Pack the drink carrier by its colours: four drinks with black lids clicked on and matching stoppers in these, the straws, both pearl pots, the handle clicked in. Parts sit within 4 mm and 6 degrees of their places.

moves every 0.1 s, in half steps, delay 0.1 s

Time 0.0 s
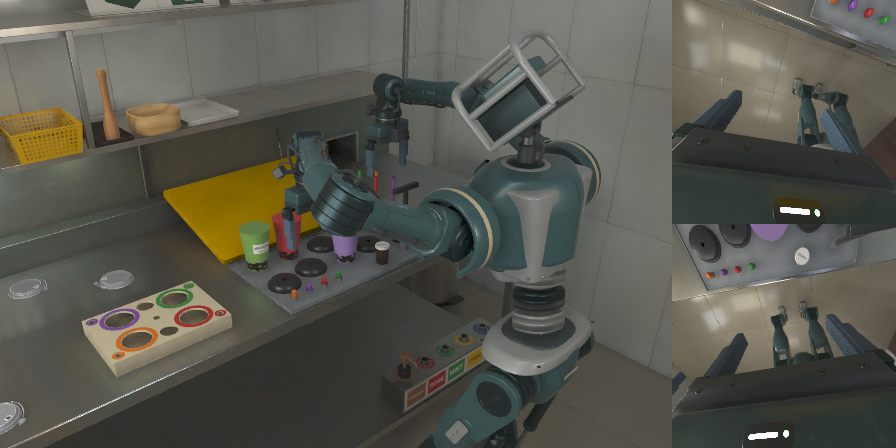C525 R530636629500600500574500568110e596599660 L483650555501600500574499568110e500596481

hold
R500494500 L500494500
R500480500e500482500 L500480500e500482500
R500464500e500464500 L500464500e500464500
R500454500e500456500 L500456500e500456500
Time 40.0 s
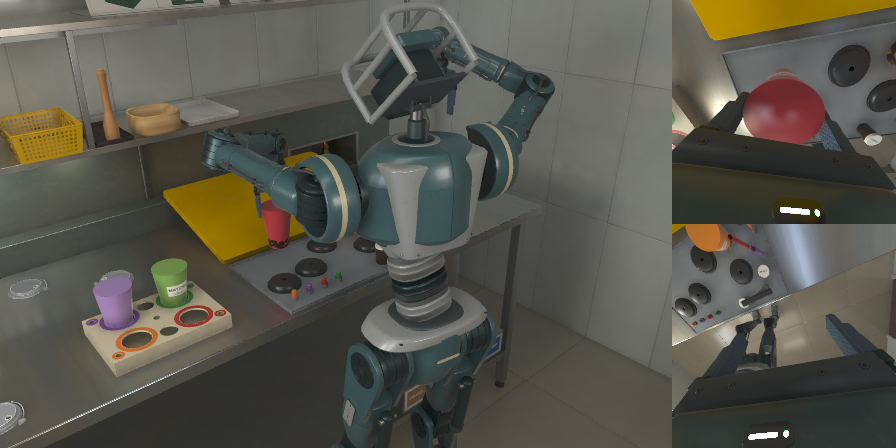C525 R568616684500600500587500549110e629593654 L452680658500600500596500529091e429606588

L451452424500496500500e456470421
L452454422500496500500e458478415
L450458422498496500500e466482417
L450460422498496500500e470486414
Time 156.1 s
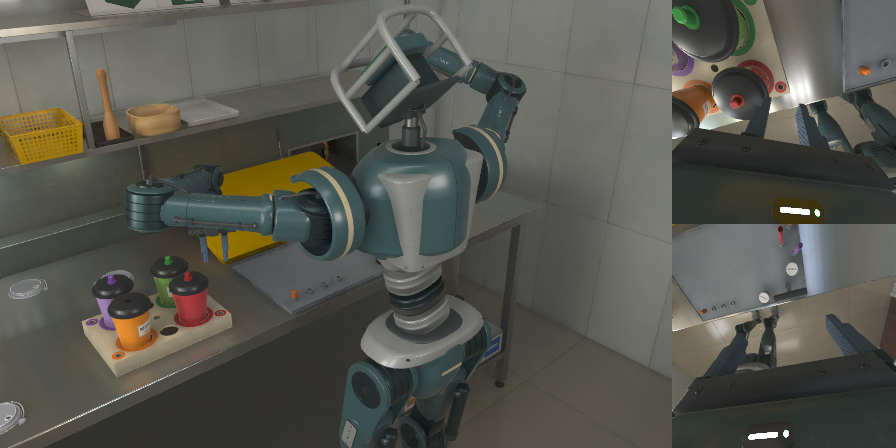C525 R546616675500600500579500562110e610592654 L424679586499600500599501514036e410608513

L591544543
L587546542
L587548542
L583550542
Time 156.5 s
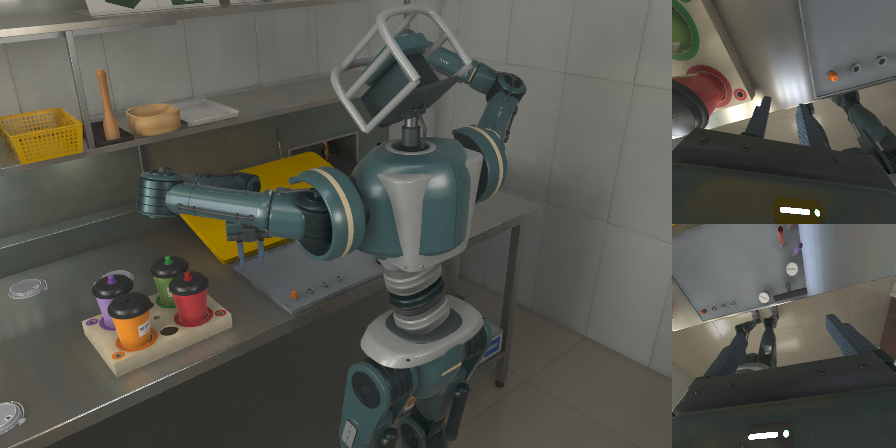C525 R546616675500600500579500562110e610592654 L445688595500600500599500514036e411610532

L579552540e527522590
L570546533e529522576
L552536524
L535526517
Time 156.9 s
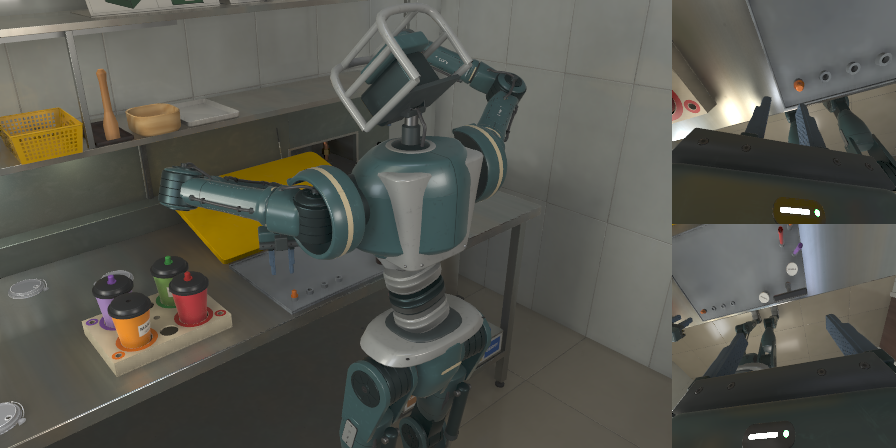C525 R546616675500600500579500562110e610592654 L462699604500600500599500514036e416615551

L519514511
L510508505
L504502500500500500500
L500500500
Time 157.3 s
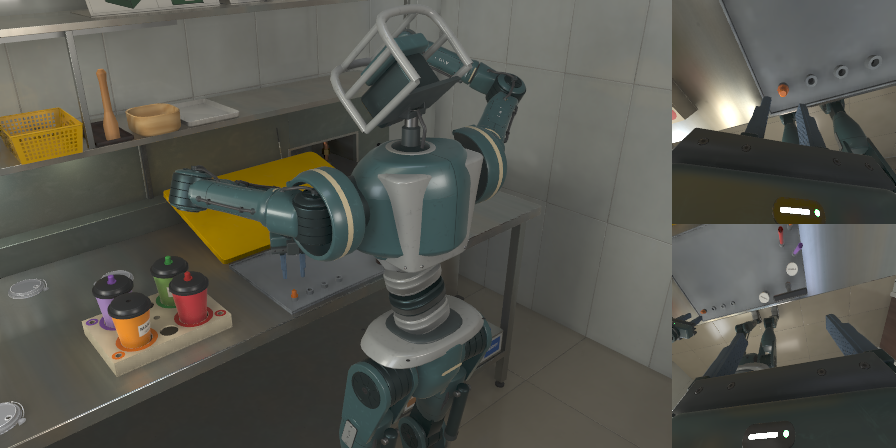C525 R546616675500600500579500562110e610592654 L468703606500600501599500514036e419618556

hold
hold
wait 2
L498508500
L498518500
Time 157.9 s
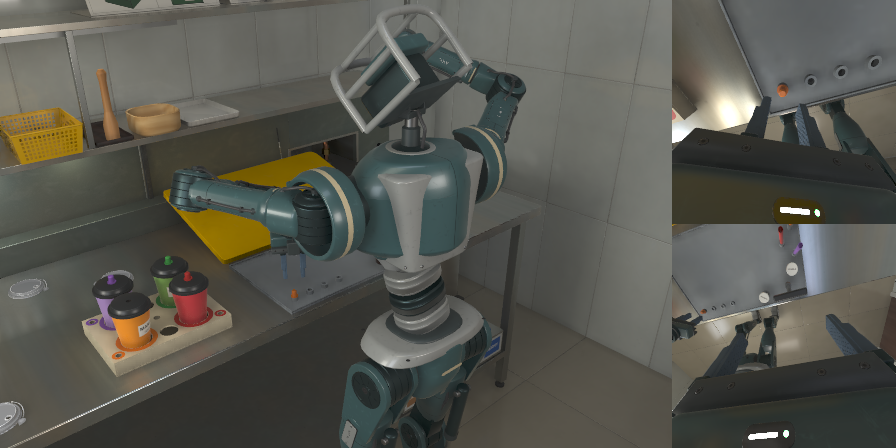C525 R546616675500600500579500562110e610592654 L468703606500600501599500514036e419618556

L498534500498498500500
L498546500
L498546500
L498540500500500500494
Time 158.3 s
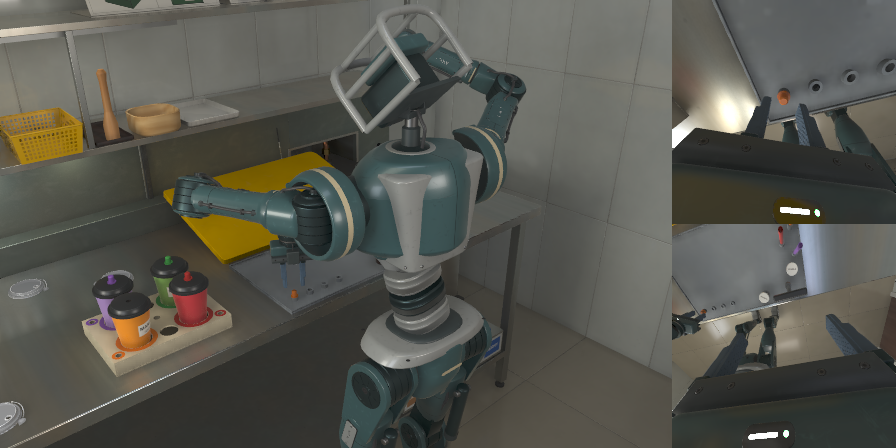C525 R546616675500600500579500562110e610592654 L467711606500600499599500515036e420622557

L498530502
L500518500500500500494
L500508500
L500502500500500500494
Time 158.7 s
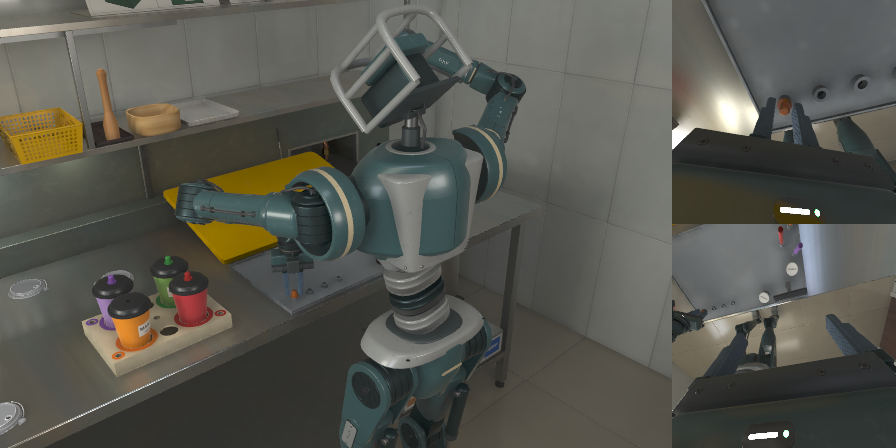C525 R546616675500600500579500562110e610592654 L467717606500600499599500515024e420627558

L500500500
L500500500500500500494
hold
L500500500500500500496
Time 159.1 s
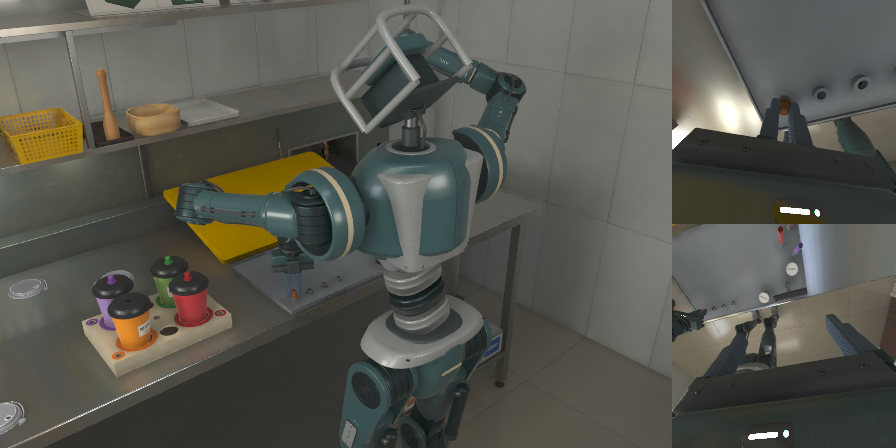C525 R546616675500600500579500562110e610592654 L467717607500600499599500515013e420627558

hold
L500498500500500500496
L500492500500500500504e500488502
L500482500
L496470498
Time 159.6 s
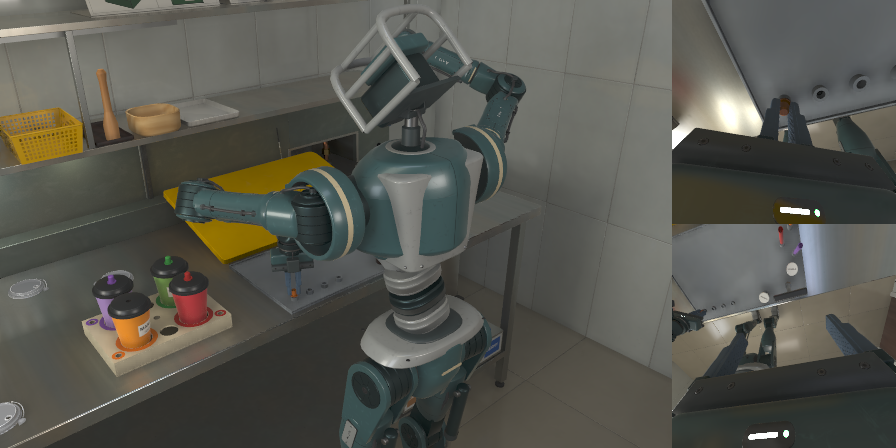C525 R546616675500600500579500562110e610592654 L467716607501600500599500515013e420626558

L492460495
L481450487
L465442479
L448438470
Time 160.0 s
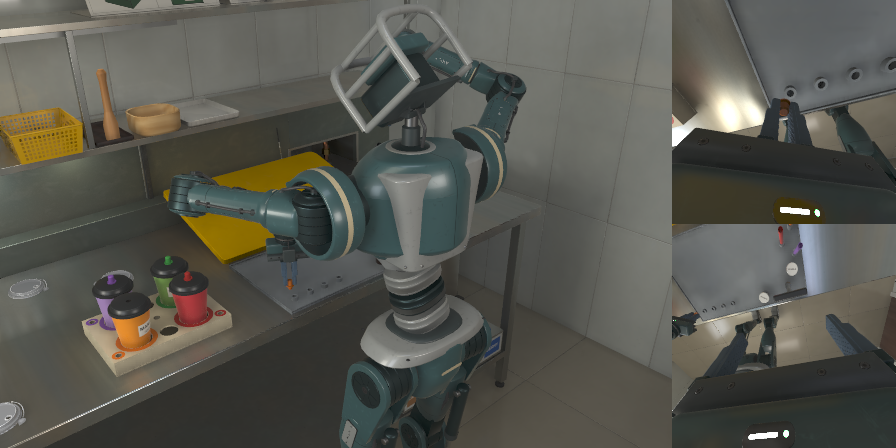C525 R546616675500600500579500562110e610592654 L464706605500600500599500515013e418621555

L439438463e471456426
L433440459e476458420
L429442457
L425446454
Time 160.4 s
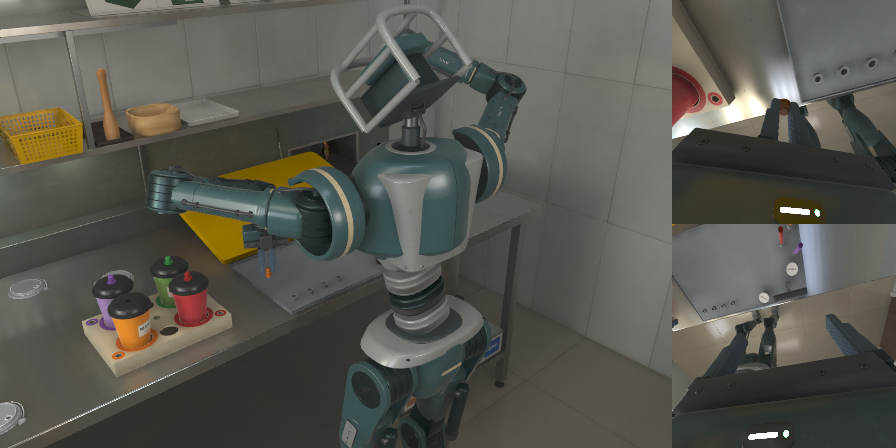C525 R546616675500600500579500562110e610592654 L450692596500600500599500515013e412612539

L423450454500502500500
L423454456
L423458454
L421462452e506494424
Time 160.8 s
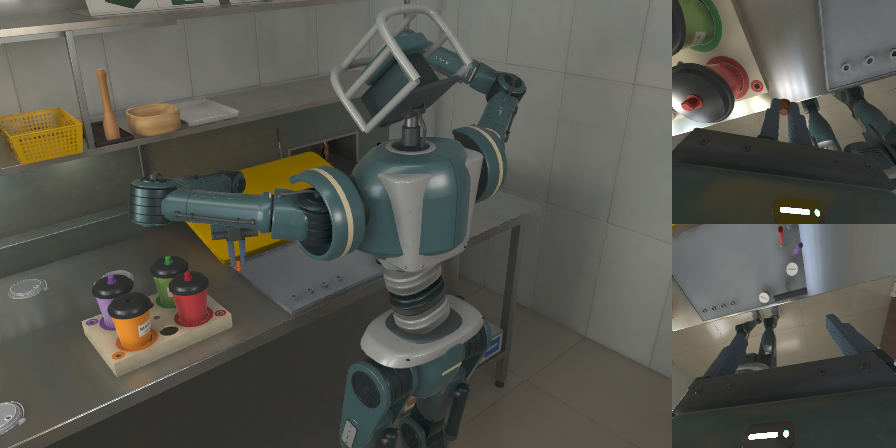C525 R546616675500600500579500562110e610592654 L432681586501600500599500515013e410608518

L419464454e509494432
L415466452
L417472452
L415476452
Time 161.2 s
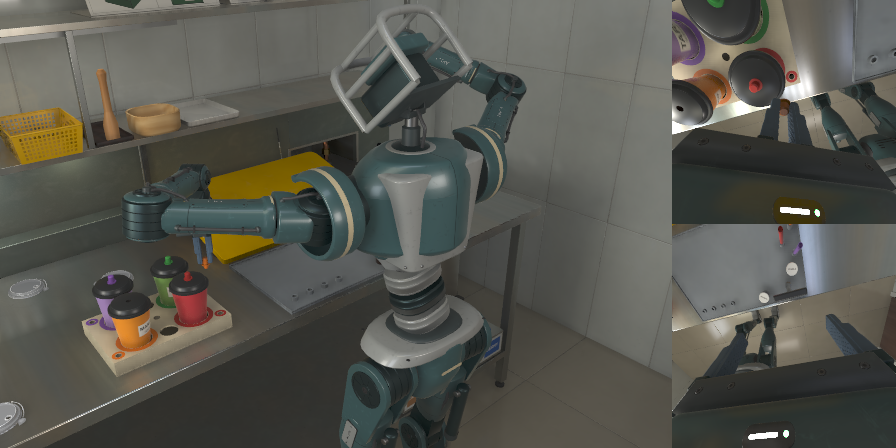C525 R546616675500600500579500562110e610592654 L414673576500600500599500515013e412608502

L413480450
L413486450
L413494450
L415504452
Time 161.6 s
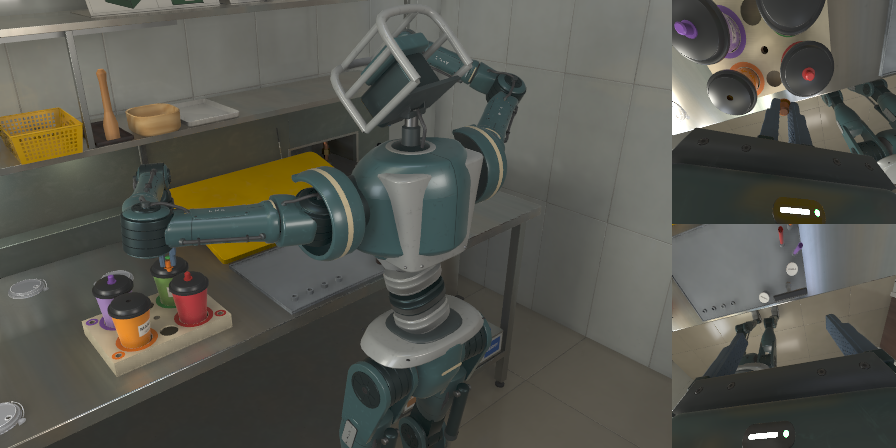C525 R546616675500600500579500562110e610592654 L395669564500600499599500515013e414611492

L419510454e505502488
L433516461e502500494
L450518470e500504498
L467516482e500502500
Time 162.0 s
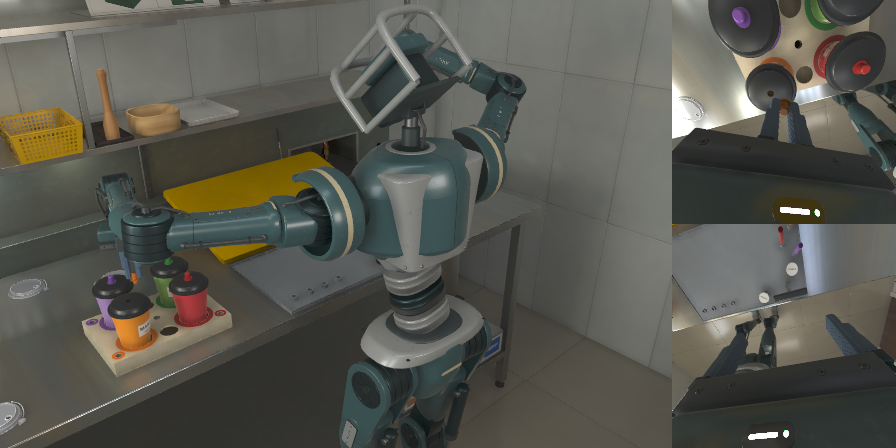C525 R546616675500600500579500562110e610592654 L378672555500600499599500515013e415612489

L481510491
L492504497500502502500
L498502498
hold
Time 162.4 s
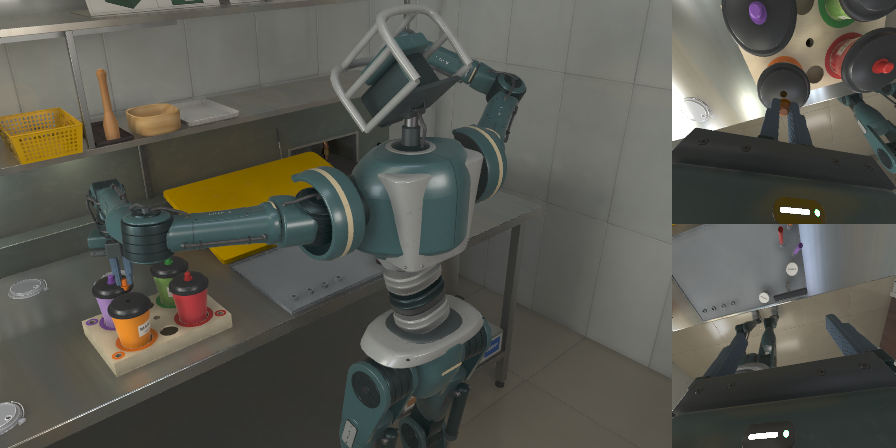C525 R546616675500600500579500562110e610592654 L375674553500600499599501514013e415612489

L500500500
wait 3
L500508500
L500518500
L500526500
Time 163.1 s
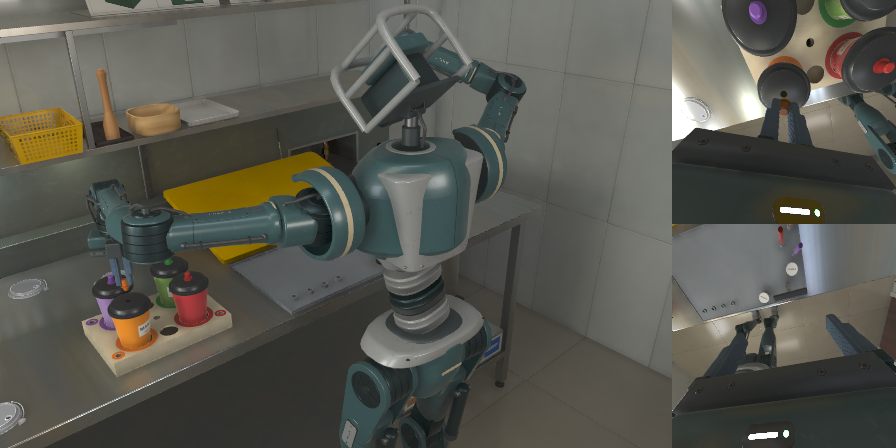C525 R546616675500600500579500562110e610592654 L375675553499600499599501514013e415612489

L500530500500498500500
L500526500
L500520500
L500518500
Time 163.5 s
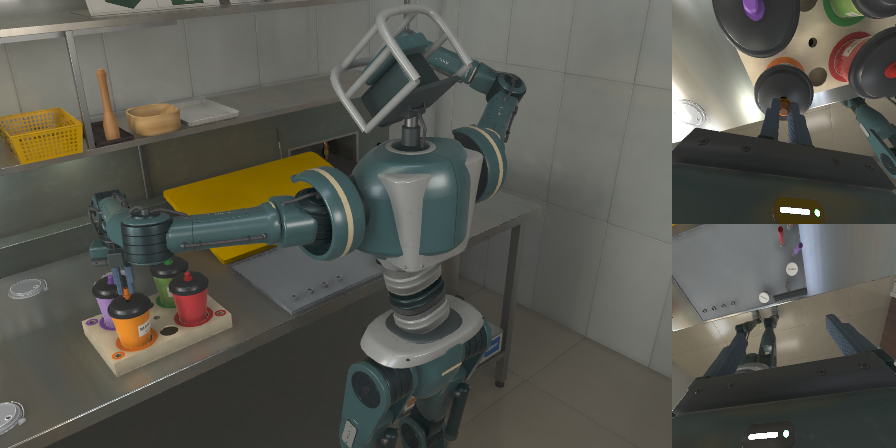C525 R546616675500600500579500562110e610592654 L375681553500600499599501515013e415614490

L500518500
L500518500
L500522500
L500526500
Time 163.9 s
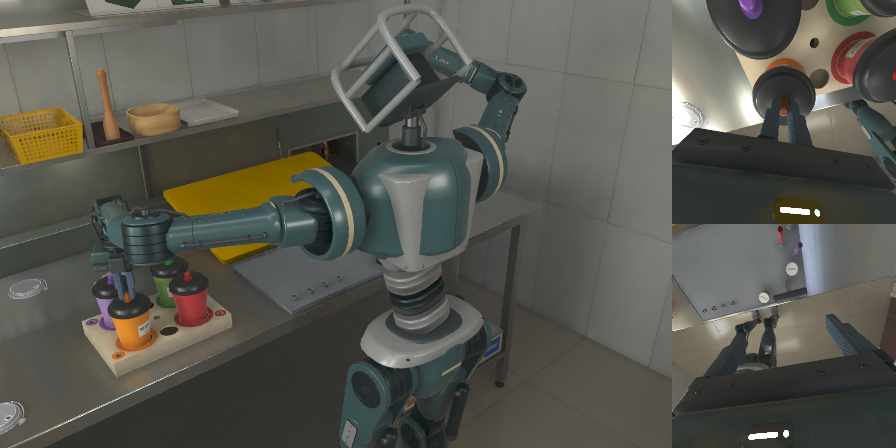C525 R546616675500600500579500562110e610592654 L375684553499600499599501515013e415614490

L500530498
L500534498
L500536498498500498504
hold
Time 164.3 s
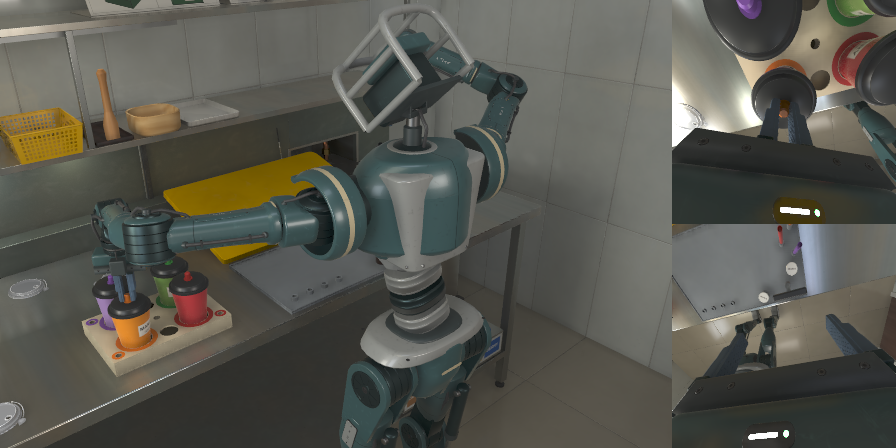C525 R546616675500600500579500562110e610592654 L375685553499600499599501515013e414614491

hold
L500530498
L500522498
L500510498
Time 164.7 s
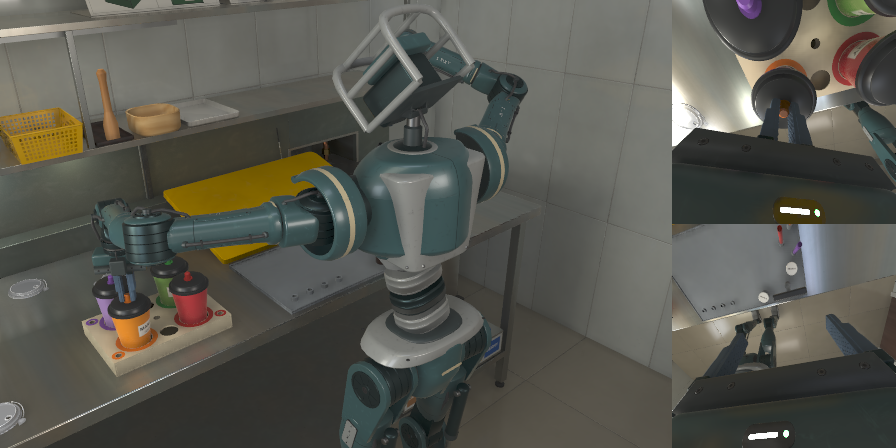C525 R546616675500600500579500562110e610592654 L375685553499600499599501515013e414615491

L500498498
L500490498
L500484498
L502484502
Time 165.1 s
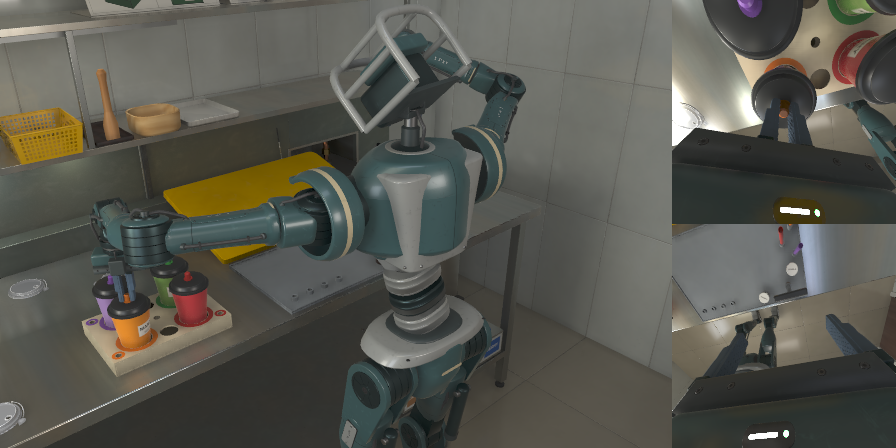C525 R545616675500600500579500562110e610592654 L375684552500600498599500515013e415615490

L502490502
hold
hold
hold
L502502500
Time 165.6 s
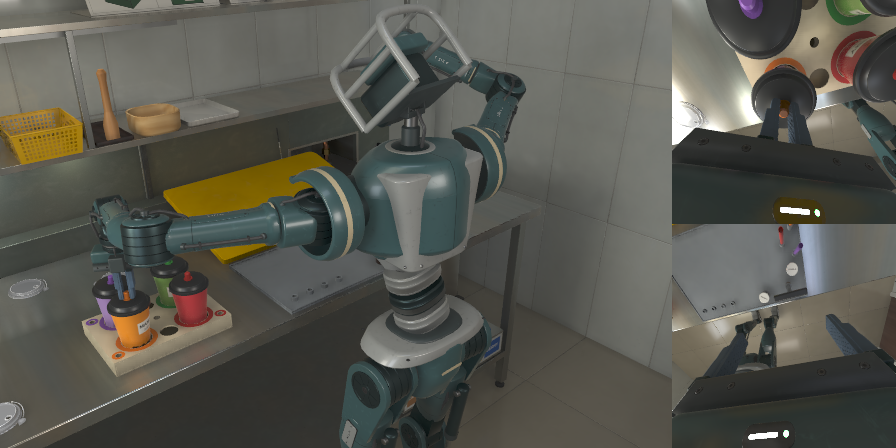C525 R545616675500600500579500562110e610592654 L375683553500600498599501515013e415614490

L502508500
L502510502
L502508502502500500513
L502506500
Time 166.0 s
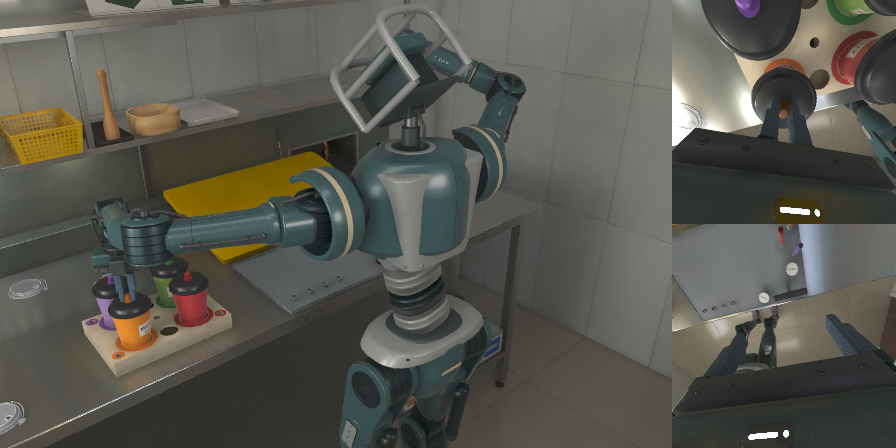C525 R546616675500600500579500562110e610592654 L375685553500600499599501515013e415615491

hold
hold
L500504498
L500496498
L498486498
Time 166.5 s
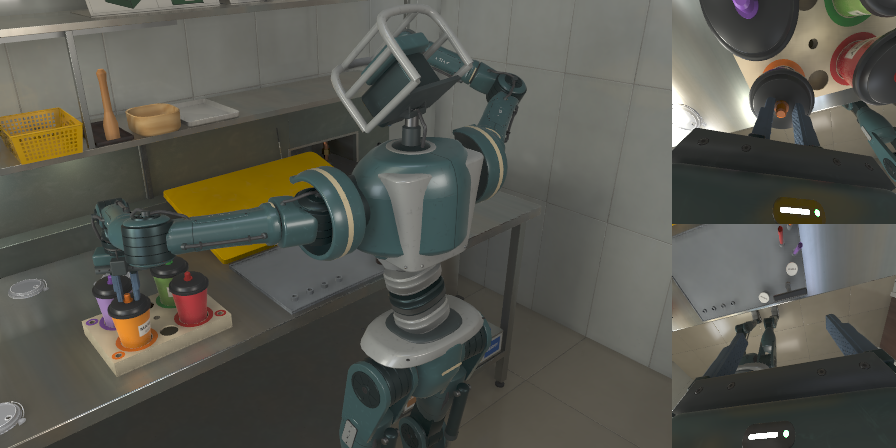C525 R546616675500600500579500562110e610592654 L375685553500600499599501515026e415615490

L500468500
L504454506500498500500
L512448525498490500500e497478514
L521446548498482500500
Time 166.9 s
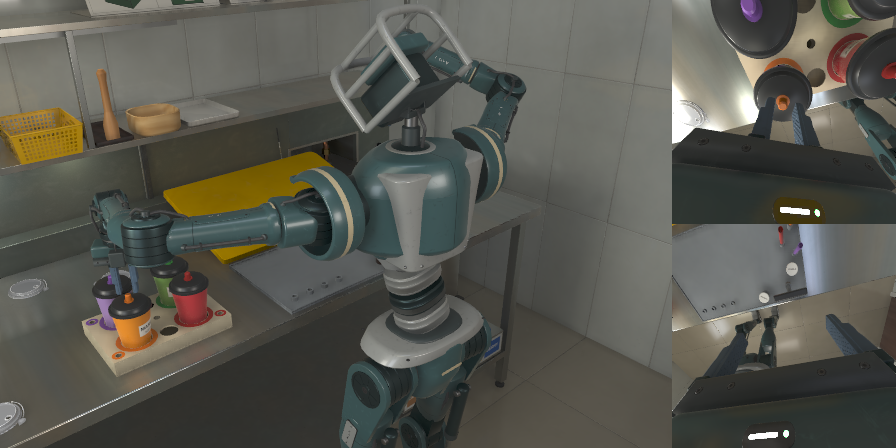C525 R546616675500600500579500562110e610592654 L376678553500600499599500515026e415614490

L529452570500474500500
L538464585500468498500
L541476591500466498500
L541482595500464500500
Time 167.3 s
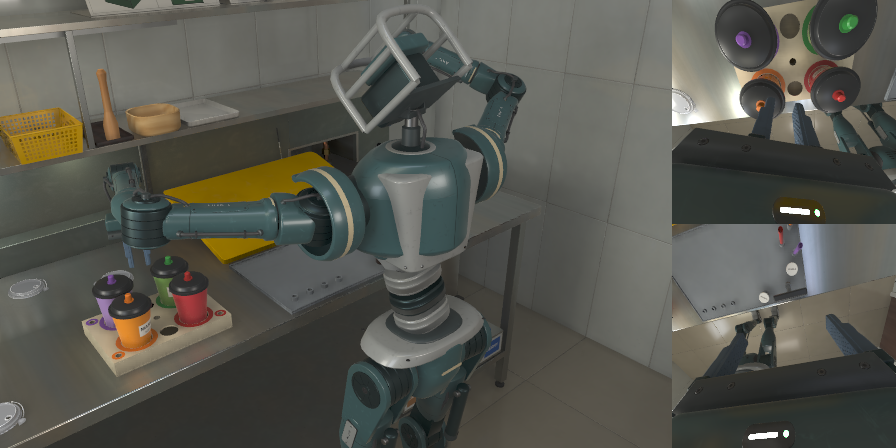C525 R546616675500600500579500562110e610592654 L382668568500600499594500534026e412608499

L539486593500464500500
L538490589502466498500e497480574
L533496575502472500500e502480560
L526496560502476500500
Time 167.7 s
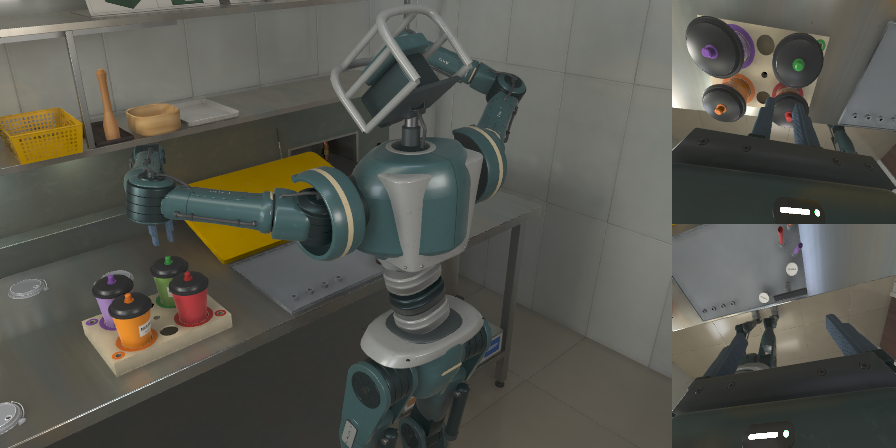C525 R546616675500600500579500562110e610592654 L391665588501600499582500557026e411604516

L517498539500484500500
L510500525500492500500
L503500510502496500500
L502500502
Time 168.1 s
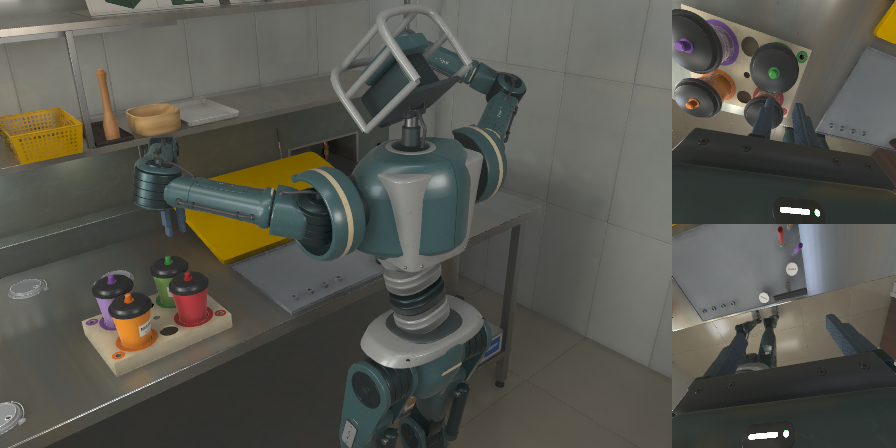C525 R546616675500600500579500562110e610592654 L395665598500600499574500568026e411602525

hold
hold
hold
B501498495
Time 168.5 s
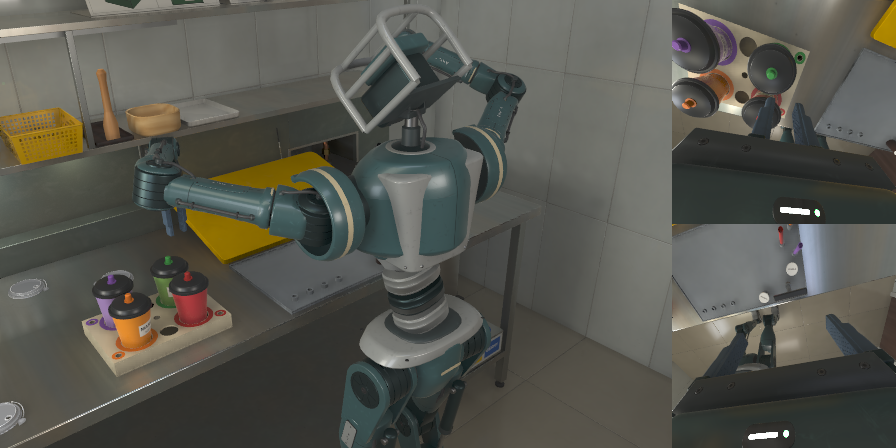C525 R546616675500600500579500562110e610592654 L395665599500600500573500568026e411602524

B503495485
B506492474
B508488464
B509485455
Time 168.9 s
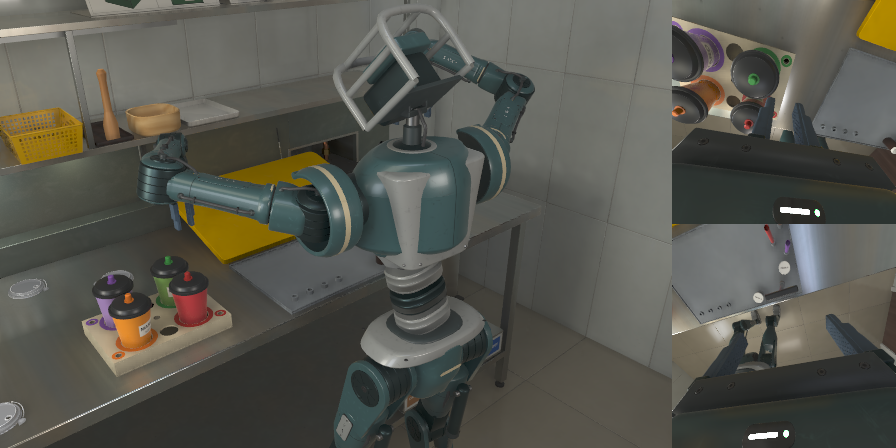C525 R554616677500600500582500557110e616592653 L400665609500600500577500564026e411603532

B510482446
B512480439
B513478433
B514477429
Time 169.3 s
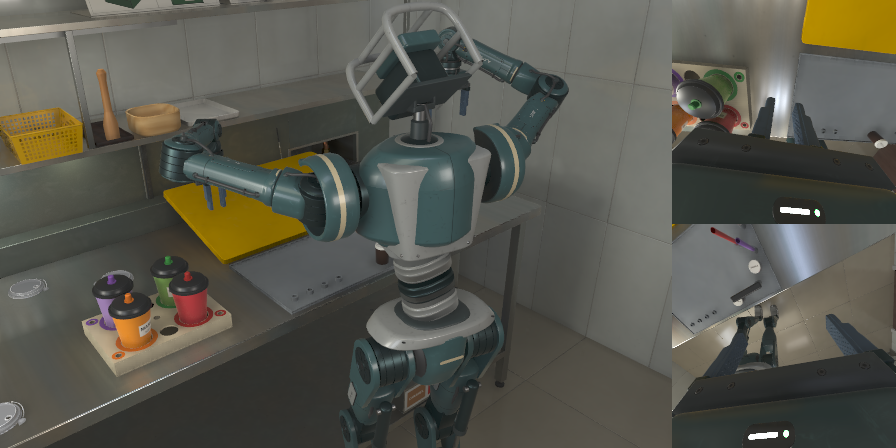C525 R581616682500600500591500542110e636592648 L417665642500600500587500549026e414602561

L500500500 B514476425
B514475424
B514474422
B514475423
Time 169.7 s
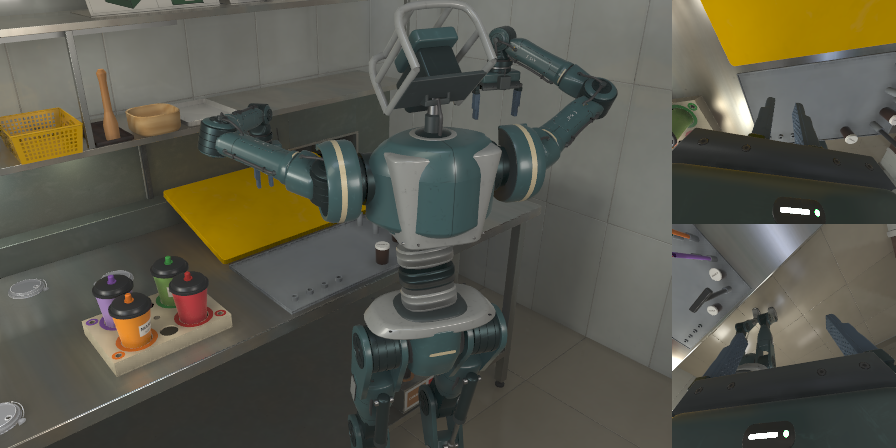C525 R617616680500600500598500520110e662592635 L448665679500600500596500528026e427603601

B514476427
B514477431
B513479436
B511482442
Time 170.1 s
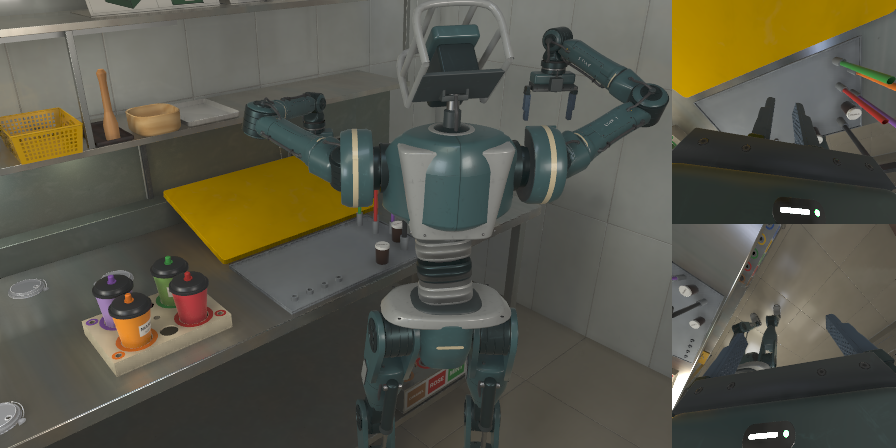C525 R650616671500600500600500497110e685592616 L486665707500600500600500506026e448603636

B509484450
B508487459
B507490469
B504493479
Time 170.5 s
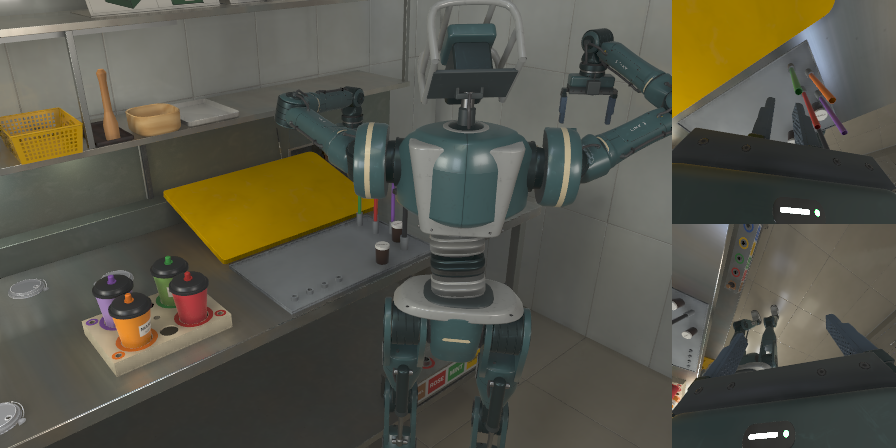C525 R671616660500600500599500483110e698592600 L513665720500600500600500491026e467602658

B502497489
hold
hold
hold
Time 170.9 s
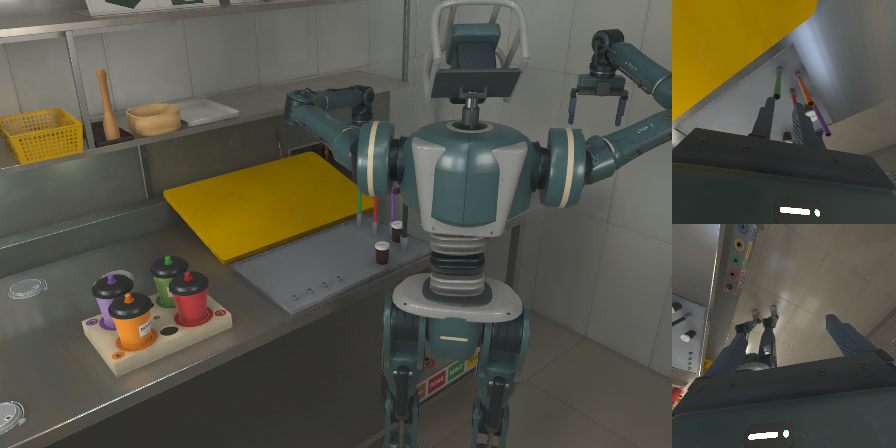C525 R674616658500600500598500480110e701592595 L518665723500600500599500488026e472602663

hold
hold
hold
hold
hold
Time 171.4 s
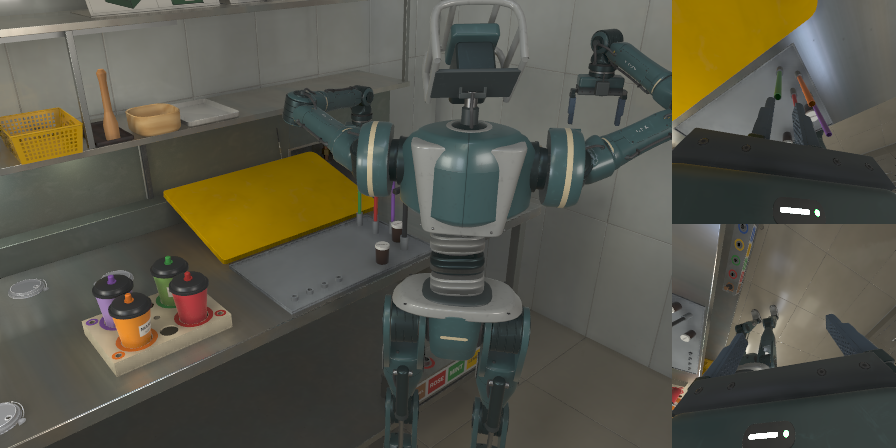C525 R674616658500600500598500480110e700592595 L518665723500600500599500488026e472603663

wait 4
L496506502
L492514501
L488526501
L488538503
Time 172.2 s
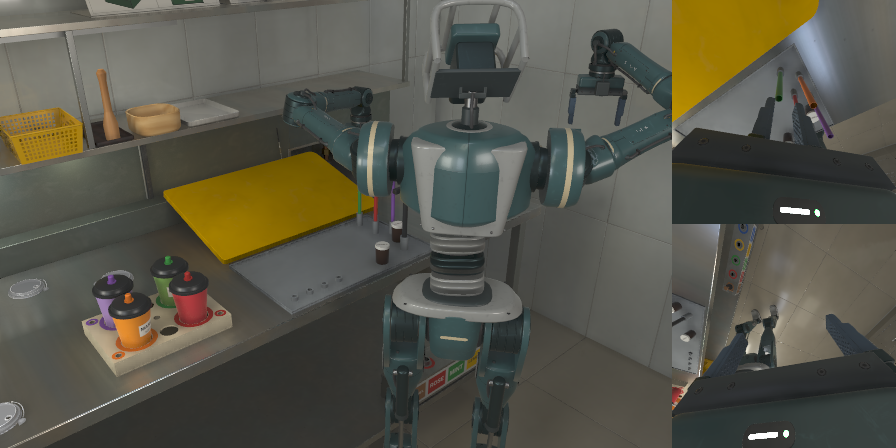C525 R674616658500600500598500480110e700592595 L518666723500600500599500488026e472603663

L492548503
L498552502500500500497
L500544500
L500536500500500500497
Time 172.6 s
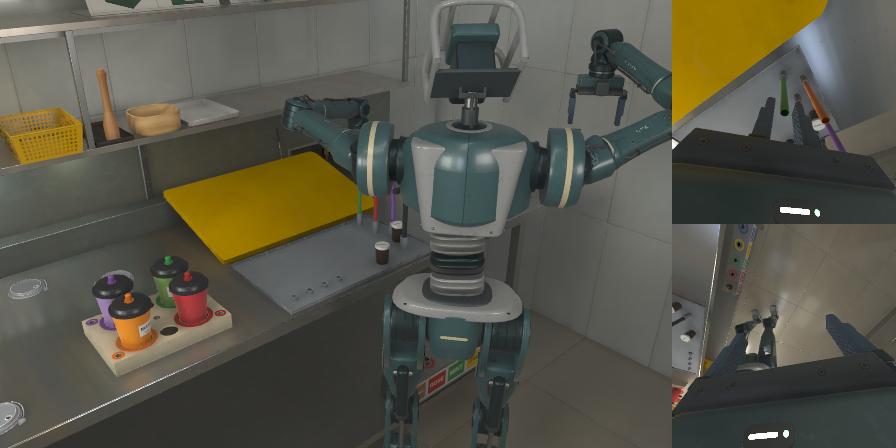C525 R674616658500600500598500480110e700592595 L516676723500600500599500488023e471607663

L500526500
L500516500500500500497
hold
L500502500500500500497
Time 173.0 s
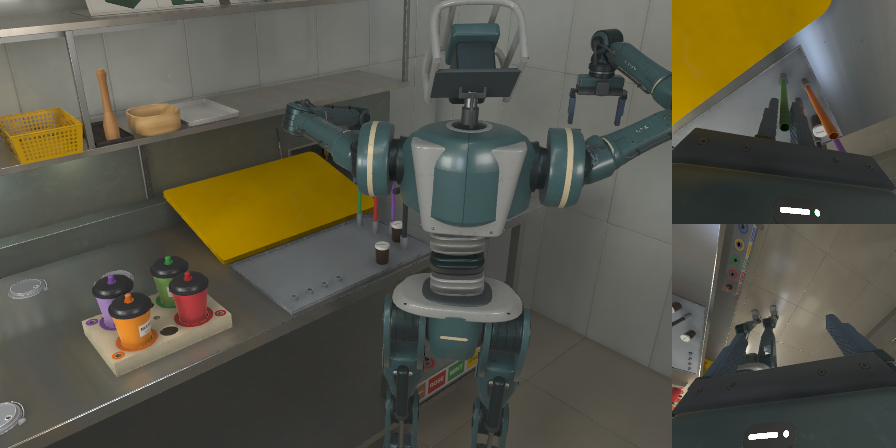C525 R674616658500600500598500480110e700592595 L516682723500600500599500488017e472610664

hold
L500500500500500500497
hold
L500498500500500500497
